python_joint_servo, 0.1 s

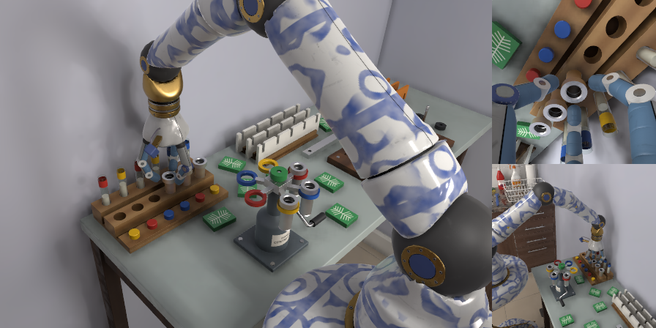R joints 2 49 -2 80 1 51 -10, 611 -31 84, 0 0 -100, 99 11 0, 39, tips 0 -28 147, 24 13 147, -24 14 147. Torso joints 534. Base. Camera -12 408 653, 55 -60 -58, -71 -70 5
arm.servo_j([0.036, 0.848, -0.030, 1.399, 0.025, 0.896, -0.180])
arm.gripper.move(0.039)
arm.move_thumb(0.000, -0.028, 0.147)
arm.move_index(0.024, 0.013, 0.147)
arm.move_middle(-0.024, 0.014, 0.147)
torso.move(0.534)
base.move(0.000, 0.000, 0.000)

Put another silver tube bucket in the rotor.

arm.servo_j([0.036, 0.856, -0.029, 1.403, 0.025, 0.881, -0.180])
arm.move_thumb(0.000, -0.027, 0.147)
